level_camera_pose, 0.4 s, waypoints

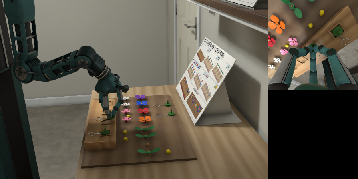R -118 508 1087, 0 100 1, -95 0 -31, 3, tips 0 -10 152, 8 5 152, -9 5 153. Base. Camera 592, -2 36 93, 100 5 0
R471627522500600501405500469003t500500500i500500500m500500500 B500500500

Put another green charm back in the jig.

R466629521500600500405500469000t500506497i494496497m508494495
